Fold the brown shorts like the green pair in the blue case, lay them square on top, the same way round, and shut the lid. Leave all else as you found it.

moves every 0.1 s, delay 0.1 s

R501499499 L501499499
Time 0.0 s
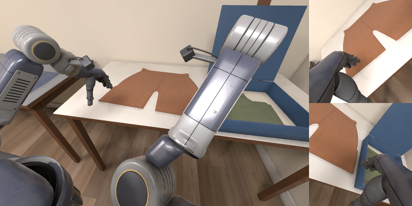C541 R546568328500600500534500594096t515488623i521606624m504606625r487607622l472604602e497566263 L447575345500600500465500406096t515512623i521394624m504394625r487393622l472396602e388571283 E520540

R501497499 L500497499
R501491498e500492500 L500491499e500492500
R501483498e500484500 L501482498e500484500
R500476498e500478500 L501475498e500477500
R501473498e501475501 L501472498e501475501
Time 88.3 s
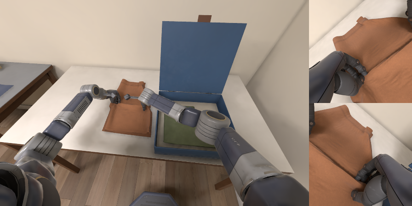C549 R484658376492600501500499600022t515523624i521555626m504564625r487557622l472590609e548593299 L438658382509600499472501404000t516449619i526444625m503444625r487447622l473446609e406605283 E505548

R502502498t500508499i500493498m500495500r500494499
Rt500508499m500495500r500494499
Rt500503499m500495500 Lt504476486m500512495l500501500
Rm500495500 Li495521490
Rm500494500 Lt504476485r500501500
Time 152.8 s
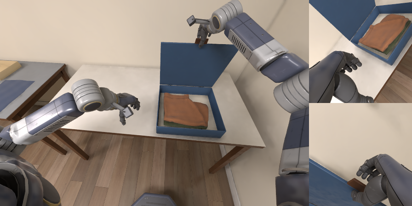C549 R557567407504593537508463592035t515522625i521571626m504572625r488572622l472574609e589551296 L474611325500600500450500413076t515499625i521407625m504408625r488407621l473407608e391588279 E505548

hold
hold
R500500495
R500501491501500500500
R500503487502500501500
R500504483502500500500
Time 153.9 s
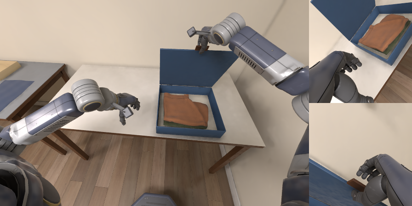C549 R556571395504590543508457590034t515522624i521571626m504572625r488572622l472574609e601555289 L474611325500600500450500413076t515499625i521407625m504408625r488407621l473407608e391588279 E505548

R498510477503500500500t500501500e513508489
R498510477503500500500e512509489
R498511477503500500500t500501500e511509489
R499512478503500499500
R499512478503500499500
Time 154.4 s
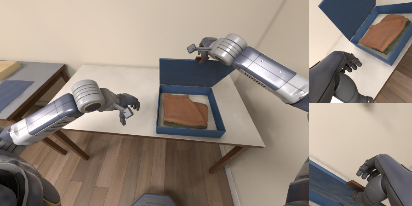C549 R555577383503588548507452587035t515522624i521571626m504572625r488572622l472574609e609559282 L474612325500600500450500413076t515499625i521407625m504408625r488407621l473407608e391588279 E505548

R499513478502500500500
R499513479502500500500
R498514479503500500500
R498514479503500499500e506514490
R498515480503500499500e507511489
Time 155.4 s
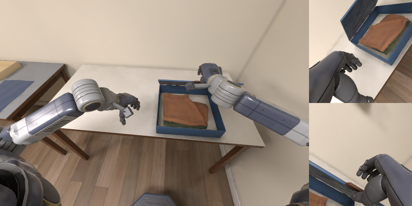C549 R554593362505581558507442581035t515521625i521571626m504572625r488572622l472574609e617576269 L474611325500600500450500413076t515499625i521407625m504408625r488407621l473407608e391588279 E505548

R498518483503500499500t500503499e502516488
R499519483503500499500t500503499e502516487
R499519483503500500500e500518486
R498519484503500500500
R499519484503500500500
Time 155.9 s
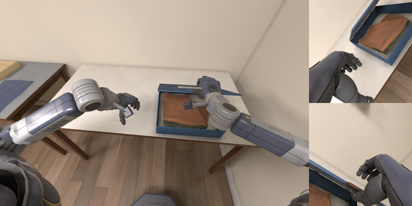C549 R553603354505578563507437577034t515523624i521571626m504572625r488572622l472574609e618586261 L474611325500600500450500413076t515499625i521407625m504408625r488407621l473407608e391588279 E505548

R499520485503500500500
R499520486503500499500
R499520486503500499500e498514485
R499521487503500500500e498513485
R499522487503500500500
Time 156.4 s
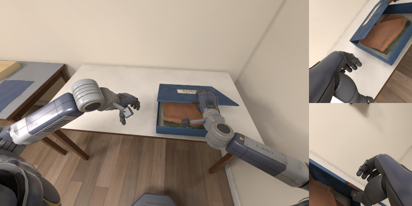C549 R553614347506573568506432573034t515523624i521571626m504572625r488572622l472574609e617597252 L474611325500600500450500413076t515499625i521407625m504408625r488407621l473407608e391588279 E505548

R499522488502500500500
R499522489502500500500
R499522489503500500500t500501500
R499522490503500499500e496508489
R499522491503500499500e496507492
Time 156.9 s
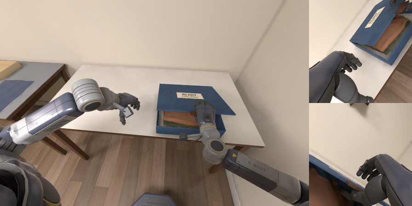C549 R552628340506569572506428569034t515523624i521571626m504572625r488572622l472574609e614605242 L474611325500600500450500413076t515499625i521407625m504408625r488407621l473407608e391588279 E505548

R499523491503500500500e496507493
R500524492503500500500
R500524493503500500500
R499523493503500500500
R499521494502500500500
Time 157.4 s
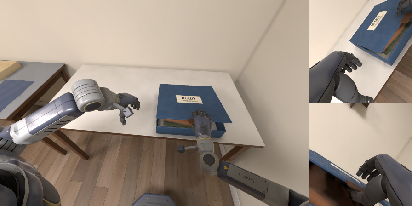C549 R552639337506565576505424565034t515522624i521571626m504572625r488572622l472574609e612608239 L474611325500600500450500413076t515499625i521407625m504408625r488407621l473407608e391588279 E505548

R500520495502500500500
R500519496502500500500
R500517497502500499500
R500514498502500499500
R500513498502500500500
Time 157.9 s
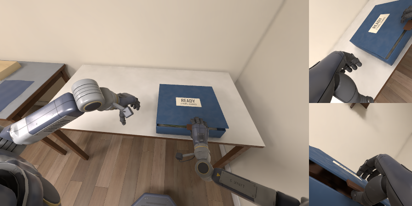C549 R552651335506561579505421561034t515522624i521571626m504572625r488572622l472574609e608612239 L474611325500600500450500413076t515499625i521407625m504408625r488407621l473407608e391588279 E505548

R500512498
R500509499501500500500
R500507499
R500506499
R500505499501500500500
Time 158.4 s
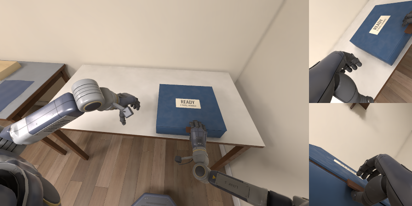C549 R552657335506559580505419559034t515522624i521571626m504572625r488572622l472574609e607614240 L474611325500600500450500413076t515499625i521407625m504408625r488407621l473407608e391588279 E505548

hold
Rt500499500
hold
hold
R500499496498500500500t500491500i500508500m500508501r500508500l500508500
R500499493496499499500t500483500i500517500m500516501r500514500l500517500
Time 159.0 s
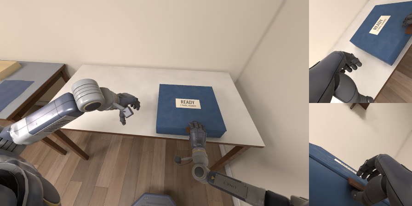C549 R552658335506558581505419558034t515523624i521571626m504572625r488572622l472574609e606615240 L474611325500600500450500413076t515499625i521407625m504408625r488407621l473407608e391588279 E505548

R501498491494498498500t500477500i500523500m500521501r500518501l501519498
R501497489492498498500t500477500i500524500m500524500r500525500l501517494
R502497488490498498500t500481498m500519499l500514493
R502496488490498498500i500508499r500512499l499510495
R503492489491497498500i500505499r500505499l499506497
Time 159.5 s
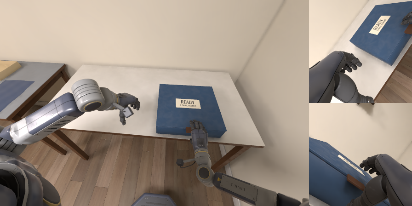C549 R552658330506568573501427568095t515492624i521601625m504602626r488601622l473597606e611610238 L474611325500600500450500413076t515499625i521407625m504408625r488407621l473407608e391588279 E505548

R504488491493497499500l499504498
R506484493493498499500
R507480494493498498500r500501500
R506479494494497498500
R505479495495497499500
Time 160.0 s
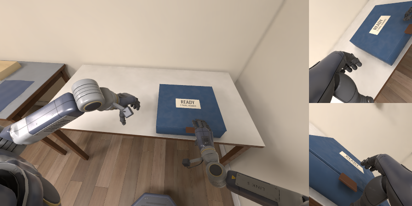C549 R555651326505578562495438578096t515488623i522606624m504606625r487606621l472604602e618600236 L474611325500600500450500413076t515499625i521407625m504408625r488407621l473407608e391588279 E505548

R505480497496499499500
R505481497496499499500
R505481498497499500500
R506481498497499500500
R506481498497499500500
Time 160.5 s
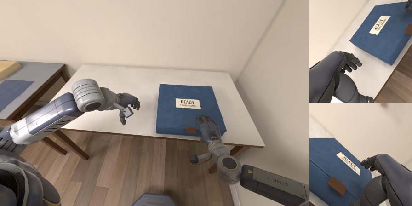C549 R558641324504583556492445583096t515488623i522606624m504606625r487607621l472604602e623589236 L474611325500600500450500413076t515499625i521407625m504408625r488407621l473407608e391588279 E505548

R505481498497499500500
R504482498497499499500
R503484498e505478506
R502488498498500500500e504482505
R502491499
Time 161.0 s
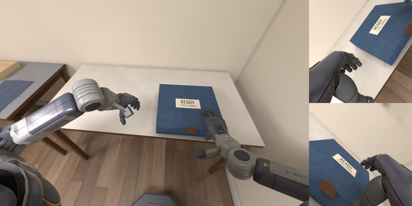C549 R560631323504586551490449586096t515488623i522606624m504606625r487607621l472604602e627577237 L474611325500600500450500413076t515499625i521407625m504408625r488407621l473407608e391588279 E505548

R501495499
hold
hold
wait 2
R500499500
hold
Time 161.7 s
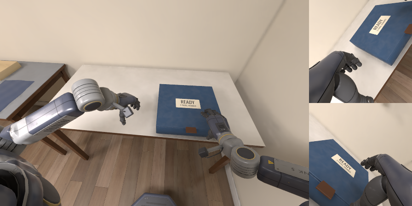C549 R561629323504587550490451586096t515488623i522606624m504606625r487607621l472604602e627574238 L474611325500600500450500413076t515499625i521407625m504408625r488407621l473407608e391588279 E505548

R500500500
hold
hold
hold
hold
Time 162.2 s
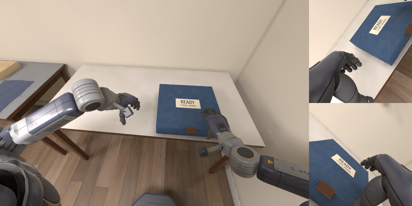C549 R561629323504587550490451586096t515488623i522606624m504606625r487607621l472604602e627574238 L474611325500600500450500413076t515499625i521407625m504408625r488407621l473407608e391588279 E505548

hold
hold
hold
hold
hold
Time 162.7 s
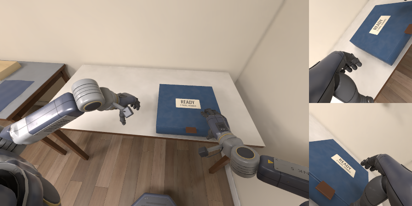C549 R561629323504587550490451586096t515488623i522606624m504606625r487607621l472604602e627574238 L474611325500600500450500413076t515499625i521407625m504408625r488407621l473407608e391588279 E505548

hold
hold
hold
hold
hold
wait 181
done
